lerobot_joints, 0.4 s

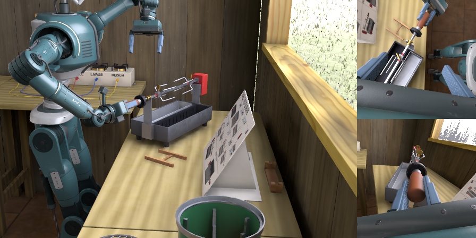R joints 33 91 -85 124 34 42 170, 326 -209 202, 49 87 0, 78 -44 44, 27. L joints 125 29 -102 110 -49 59 152, 361 -23 382, -4 -47 -88, -98 18 -5, 110. Torso joints 493. Base. Camera 577 -1903 705, -4 95 -31, 100 5 2
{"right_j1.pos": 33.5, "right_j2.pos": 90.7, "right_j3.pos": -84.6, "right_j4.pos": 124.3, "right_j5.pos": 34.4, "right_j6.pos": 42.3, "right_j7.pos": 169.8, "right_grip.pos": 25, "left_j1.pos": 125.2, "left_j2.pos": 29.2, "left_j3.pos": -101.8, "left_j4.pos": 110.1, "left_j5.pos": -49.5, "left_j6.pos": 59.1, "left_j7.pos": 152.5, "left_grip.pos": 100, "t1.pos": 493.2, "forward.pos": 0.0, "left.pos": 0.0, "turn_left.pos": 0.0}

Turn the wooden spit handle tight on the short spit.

{"right_j1.pos": 33.5, "right_j2.pos": 91.0, "right_j3.pos": -84.5, "right_j4.pos": 124.6, "right_j5.pos": 34.3, "right_j6.pos": 41.9, "right_j7.pos": 169.7, "right_grip.pos": 36, "left_j1.pos": 125.1, "left_j2.pos": 29.2, "left_j3.pos": -101.8, "left_j4.pos": 110.0, "left_j5.pos": -49.5, "left_j6.pos": 59.1, "left_j7.pos": 152.5, "left_grip.pos": 100, "t1.pos": 493.3, "forward.pos": 0.1, "left.pos": 0.0, "turn_left.pos": 0.0}
